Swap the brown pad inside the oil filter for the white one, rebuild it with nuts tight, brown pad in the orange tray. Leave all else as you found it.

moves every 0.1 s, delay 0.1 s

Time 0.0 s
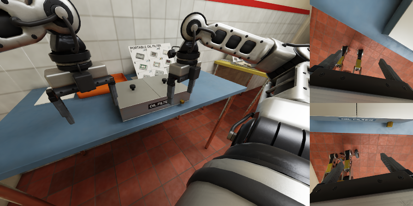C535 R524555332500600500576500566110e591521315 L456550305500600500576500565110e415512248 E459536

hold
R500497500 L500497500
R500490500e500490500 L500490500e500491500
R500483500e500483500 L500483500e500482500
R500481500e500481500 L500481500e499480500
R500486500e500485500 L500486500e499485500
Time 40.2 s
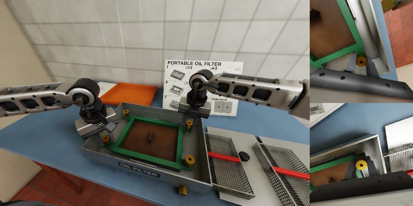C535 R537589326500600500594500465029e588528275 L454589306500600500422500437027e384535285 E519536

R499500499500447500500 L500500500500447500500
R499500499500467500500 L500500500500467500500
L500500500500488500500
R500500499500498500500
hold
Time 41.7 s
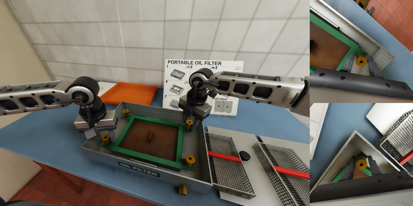C535 R537588326500600500554500416039e587525275 L454588306500600500400500497039e385535285 E519536

R500500500500559500500 L501500500500559500500
R500500500500559500500 L500500500500559500500
R500500500500558500500 L499500500500558500500e499498500
R500500500500558500500 L500500500500558500500
R500500500500559500500 L500500500500559500500
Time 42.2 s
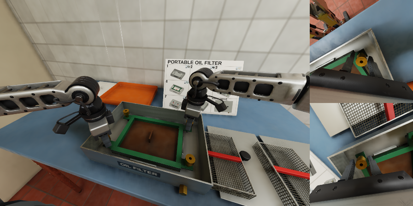C535 R537588326500600500448500415039e587523275 L454588306500600500454500589039e385535285 E519536

R500500500500559500500 L500501500500559500500
R500500500500559500500 L500500500500558500500
R500500500500559500500e497492500 L500500500500558500500
R500500500500558499500 L500500500500559500500e499498500
R500499500500558499500 L500500500500559500500
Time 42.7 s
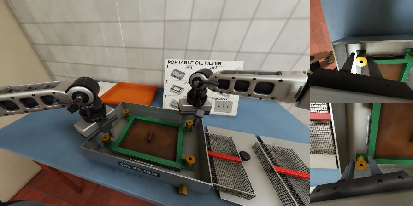C535 R537588326500600499400500499039e586520274 L454588307500600500550500586039e385536285 E519536

R500500500500559500500 L500500500500559500500
R500500500500559500500 L500500500499559500500
R500500500500558500500 L500500500500558500500
R500500500500558500500 L500500500500558500500
R500500500500551500461 L500500500500551500461
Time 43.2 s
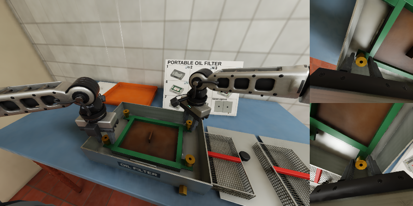C535 R537588326500600500455500589039e584516274 L454588307500600500600500492039e384536285 E519536

R500500500500509500500 L500500500500509500500
R500500500500465500500e501503500 L500500500500465500500e500496501
R500500500500445500500 L500500500500445501500
R500500500500441500500 L500500500500441500500
R500500500500441500500 L500500500500441500500
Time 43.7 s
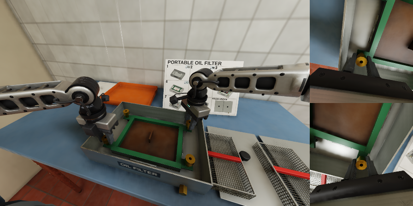C535 R537588326500600500470500595027e584516274 L454588307500600500597500476029e385535285 E519536

R500500501500441500500 L500500500500442500500
R500500501500441500500 L500500500500441500500
R500500501500442500500 L500500500500441500500
R500500501500442500500 L500500500500441500500
R499500501500441500500 L500500500500441500500
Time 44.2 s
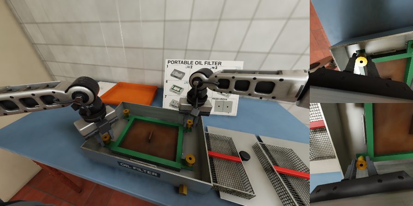C535 R537588326500600500400500503027e586521275 L454588307500600500555500584029e385535285 E519536

R499500501500441500500e500502500 L500500500500442500500
R499500501500441500500 L500500500500442500500e500497501
R499500501500441500500 L500500500500441500500
R499500501500441500500 L500500500500441500500
R499500501500441500500 L500500500500441500500
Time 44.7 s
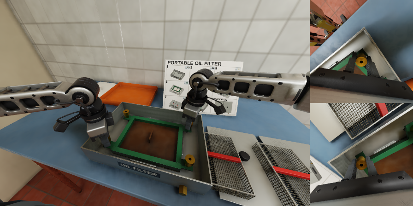C535 R537589326500600500444500417027e587523275 L454589306500600500459500591029e384535285 E519536

R499500500500442500500 L500500500500441500500
R499500500500442500500 L500500500500441500500
R499500500500441500500 L500500500500442500500
R499500500500441500500 L500500500500442500500
R499500500500441500500e499503500 L500500500500441500500e500497500
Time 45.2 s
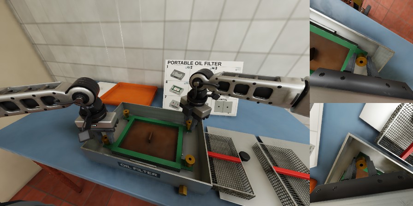C535 R537589326500600500559500419027e588526275 L454589306500600500400500492029e385536285 E519536

R499500500500441500500 L500500500500441500500
R499500500500441500500 L500500500500441500500
R499500500500441500500 L500500500500441500500
R499500499500445500500 L500500500500445500500
R499500499500466500500 L500500500500466500500
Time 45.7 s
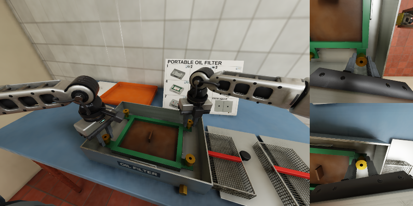C535 R537587326500600500600500507027e588527275 L454587306500600500454500411029e385534285 E519536

hold
L500500500500498500500
R500500500500500500500
hold
hold
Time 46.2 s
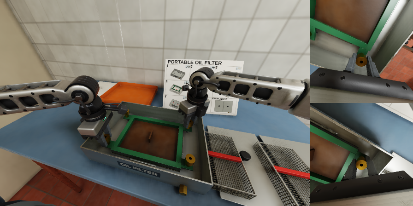C535 R537587326500600500589500546027e588528275 L454587306500600500494500400029e385535285 E519536

hold
hold
R499500499
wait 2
R499500499500525500515 L500500500500525500515
R499500499500550500512 L500500500500550500510
R499500499500558500500e499494500 L500500500500558500500
R500500500500559500500 L500500500500559500500
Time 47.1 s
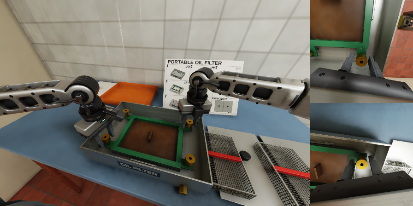C535 R537588326500600500600500500039e588528275 L454588306500600500448500414039e385535285 E519536

R500500500500559500500 L500500500500559500500
R500500500500558500500 L500500500500558500500
R500500500500558500500 L500500500500558500500
R500500500500559500500e499499500 L500500500500559500500e499497499
R500500500500559500500e499495500 L500500500500559500500
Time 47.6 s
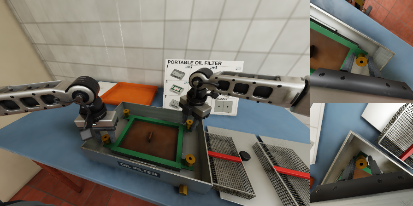C535 R537588326500600500554500416039e587526275 L454588306500600500400500497039e385535285 E519536

R500500500500559500500 L500500500500559500500
R500500500500559500500 L500501500500559500500
R500500500500558500500 L500500500500558499500
R500500500500558500500e499493499 L500499500500558500500
R500500500500559500500 L500500500500559500500
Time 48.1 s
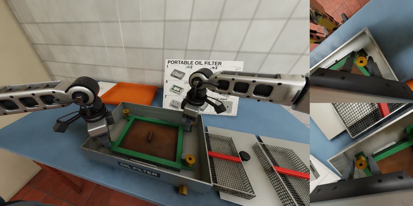C535 R537588326500600500439500421039e587524275 L454588306500600500464500593039e385535285 E519536

R500500500500559500500 L500500500500559500500
R500500500500559500500 L499500500500558500500
R500500500500558500500 L500500500500558500500
R500500500500558499500 L500500500500559500500
R500500500500559499500e497491499 L500500500500559500500
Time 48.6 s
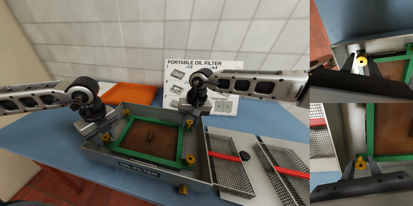C535 R537588326500600500402500520039e586520274 L454588306500600500568500573039e385535285 E519536

R500500500500559500500 L500500500500559500500
R500500500500558500500 L500500500500559500500e500498501
R500500500500558500500 L500500500500558500500
R500500500500559500500 L500500500500558500500
R500500500500551500461 L500500500500551500461
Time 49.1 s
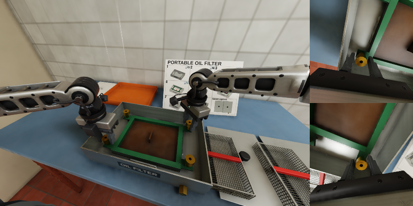C535 R537588326500600500476500597039e584516274 L454588306500600500596500471039e384535285 E519536

R500499500500509500500 L500500500500509500500
R500500500500465500500 L500500500500465500500
R500500500500445500500 L500500500500445501500
R500500500500441500500 L500500500500441500500
R500500500500441500500e502503499 L500500500500441500500e500497500
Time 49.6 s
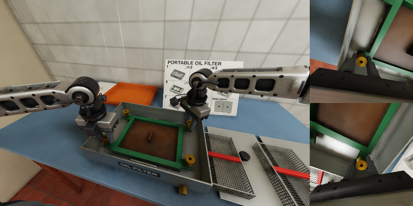C535 R537588326500600500449500586029e585517274 L454588307500600500600500499028e385536285 E519536

R500500500500441500500 L500500500500442500500
R500500501500441500500 L500500500500441500500
R499500501500441500500 L500500500500441500500
R499500501500441500500 L500500500500441500500
R499500501500442500500 L500500500500441500500
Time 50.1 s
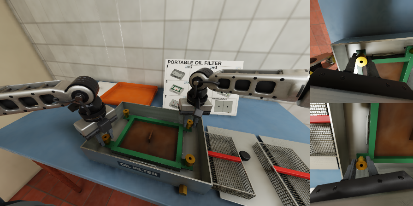C535 R537588326500600500400500492029e586520274 L453588307500600500545500589028e384535285 E519536

R499500501500442500500 L500500500500442500500
R498500501500441500500 L500500500500442500500
R498500501500441500500 L500500500500441500500e500497501
R498500501500441500500 L500500500500441500500
R497500500500441500500 L500500500500441500500
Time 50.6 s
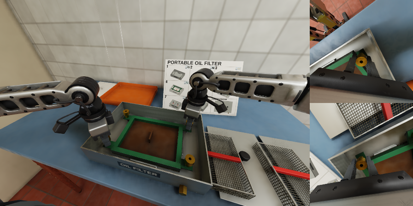C535 R537588326500600500453500412029e587524275 L453588306500600500449500586028e384535285 E519536

R497500500500441500500 L500500500500441500500
R497500500500441500500 L500500500500441500500
R497500500500441500500 L500500500500441500500
R497500499500441500500 L500500500500442500500
R497500499500441500500 L500500500500442500500
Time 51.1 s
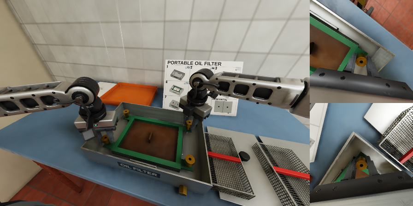C535 R537588326500600500567500426029e588527275 L454588306500600500402500480028e384536285 E519536

R498500499500441500500e499502500 L500500500500441500500e500497500
R498500499500441500500 L500500500500441500500
R498500498500441500500 L500500500500441500500
R498500498500445500500 L500500500500445500500
R499500498500466500500 L500500500500466500500
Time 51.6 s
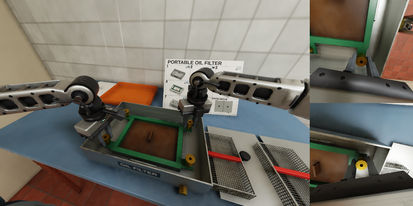C535 R537588326500600500596500527029e588528275 L454588306500600500474500403028e385535285 E519536

R499500499500488500500
L500500500500498500500
hold
hold
R499500498500525500515 L500500500500525500514
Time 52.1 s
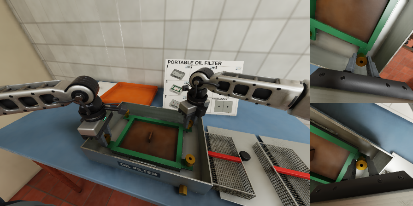C535 R537588326500600500589500546029e588528275 L454588306500600500494500400028e385535285 E519536

R499500498500550500510 L500500500500550500511
R500500499500559500500e499494500 L500500500500558500500
R500500501500559500500 L500501500500558500500
R500500501500558500500 L500500500500559500500e500498501
R500500500500558500500 L500500500500559500500
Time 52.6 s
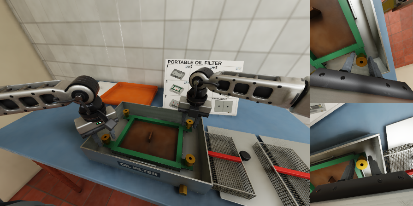C535 R537588326500600500590500457039e587526275 L454588306500600500417500445039e385535285 E519536

R500500500500559500500 L500500500501559500500
R500500500500559500500 L500500500500559500500
R500500500500559500500 L500500500500558500500
R500500500500559500500 L500500500500558500500
R500500500500558500500 L499500500500559500500
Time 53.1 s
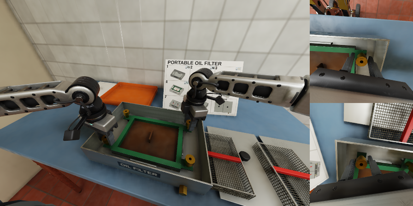C535 R537588326500600500500500400039e587525275 L454588306500600500414500551039e385535285 E519536

R500500500500558500500e498491499 L500500500500559500500e499498500
R500500500500559500500 L500500500500558500500
R500499500500559500500 L500499500500558500500
R500499500500559500500 L500500500500559500500
R500500500500558500500 L500500500500559500500
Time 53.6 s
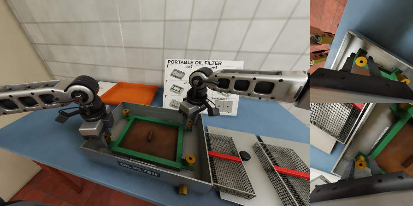C535 R537587326500600499410500456039e586521275 L454587306500600500508500600039e385535285 E519536

R500500500500558500500 L500500500500559500500
R500500500500559500500 L500500500500559500500
R500500499500559499500 L500500500500558500500e500497501
R500500499500558499500 L500501500500558500500
R500500500500558500500 L500500500500559500500
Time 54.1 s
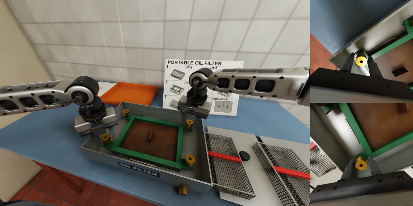C535 R537588326500600500421500561039e585519274 L454588306500600500593500536039e385535285 E519536

R500501500500559500500 L500500500500559501500
R500500501500559500500 L500500500500559500500
R500500500500550500461 L500500500500550500461
R500499500500509500500 L499500500500509500500
R500500500500465500500 L500500500500465500500
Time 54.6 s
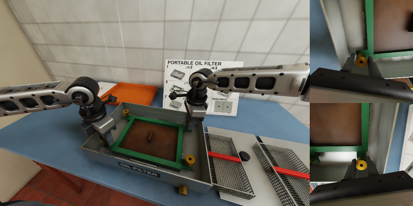C535 R537588326500600500505500600027e584515274 L454588306500600500583500444028e385536285 E519536

R500500500500445500500 L500500500500445500500
R500500500500441500500e502506500 L500500500500441500500e500497501
R500500500500441500500 L500500500500441500500
R500500501500441500500 L500500500500441500500
R500500501500441500500 L500500500500441500500
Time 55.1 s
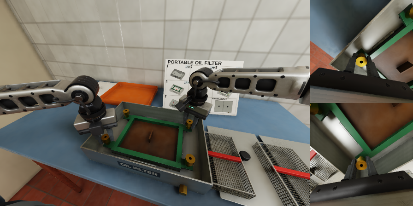C535 R537588326500600500417500556027e585518274 L454587307500600500591500542028e385534285 E519536

R499500501500442500500 L500500500500441500500
R499500501500442500500 L500500500500442500500
R499500501500441500500 L500500500500442499500
R498500501500441500500 L500500500500441499500
R498500501500441500500e499502501 L501500500500441500500e500497501
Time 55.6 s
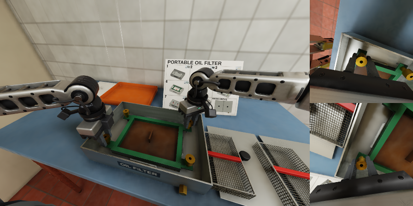C535 R537588326500600500408500460027e587522274 L453587307500600500513500599028e384535285 E519536

R498500501500441500500 L501500500500441500500
R498500501500441500500 L500500500500441500500
R497500500500441500500 L500500500500441500500
R497500500500441500500 L500500500500441500500
R497500500500441500500 L500500500500442500500
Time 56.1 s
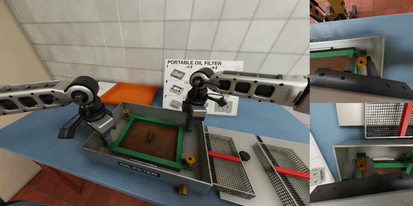C535 R537588326500600500507500400027e587524274 L453588306500600500411500545028e384535285 E519536

R497500500500441500500 L500500501500442500500
R497500499500441500500 L500500501500441500500
R497500499500441500500 L500500501500441500500
R498500499500441500500 L500500500500441500500e499497501
R498500499500441500500 L500500500500441500500
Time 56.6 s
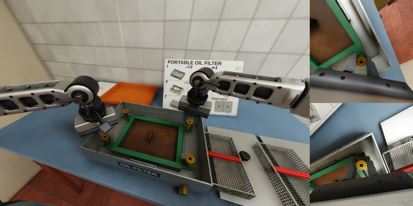C535 R537588326500600500588500452027e588527275 L454587306500600500414500449028e384535285 E519536

R498500498500441500500 L500500500500441500500
R498500498500445500500 L500500500500445500500
R499500498500466500500 L500500500500466500500
R499500498500488500500
hold
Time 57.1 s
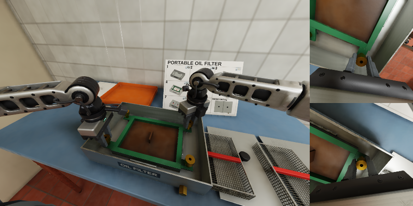C535 R537588326500600500589500546027e588529275 L454588306500600500493500400028e385535285 E519536

L500500500500500500500
R499500499500504500514 L500500500500504500515
R499500499500525500512 L500500500500524500511
R500500499500547500500e500494499 L500500500500547500500
R500500500500557500500e499494499 L500500500500557500500e500498500
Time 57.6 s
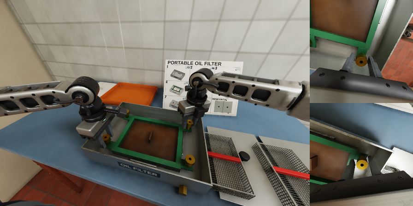C535 R537588326500600500598500522039e588529275 L454588306500600500468500405039e385535285 E519536

R500499500500559500500 L500500500500558500500
R500500500500559500500 L500499500500559500500
R500500500500558500500 L500500500500559500500
R500500500500558500500 L500500500500559500500
R500500500500559500500 L500500500500559500500
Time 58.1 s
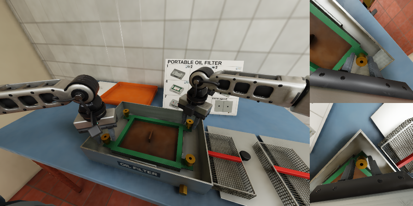C535 R537587326500600500571500430039e587526275 L454587306500600500403500476039e385534285 E519536

R500500500500559500500e498492500 L500501500500558500500
R500500500500559500500 L500500500500558500500
R500500500500559500500 L500500500500559500500
R500501500500558500500 L500500500500559500500
R500500500500558500500 L500500500500558500500e499498499
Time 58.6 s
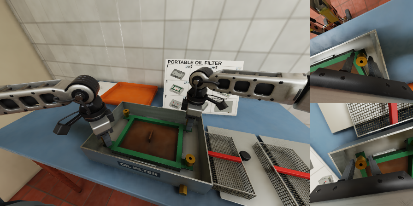C535 R537587326500600500457500410039e587523275 L454587306500600500445500583039e385535286 E519536

R500499500500559500500 L500500500500558499500
R500500500500559500500 L500500500500559500500
R500500500500559500500 L499500500500559500500
R500500500500558500500 L500500500500559500500
R500500500500558500500 L500500500500558500500
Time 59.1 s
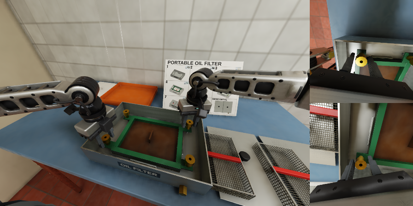C535 R537588326500600500400500499039e586521274 L454588306500600500551500586039e385536285 E519536

R500500500500559500500 L500500500500558500500
R500500500500559500500e498497500 L500500500500559500500e500497500
R500500500500558500500e496490499 L500500500500559500500
R500500500500558500500 L500500500500559500500
R500499500500559500500 L500500500500559500500
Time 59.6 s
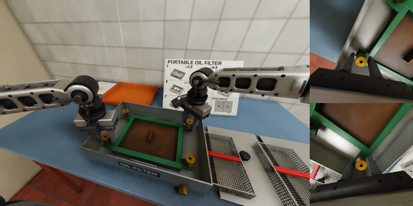C535 R537587326500600500455500589039e585517274 L454587306500600500600500492039e384534285 E519536

R500500500499551500461 L500500500500550500461
R500500500500509500500 L500500500500509501500
R500500500500465500500 L500500500500465500500
R500500500500445500500 L500500500500445500500
R500500500500441500500 L500500500500441500500
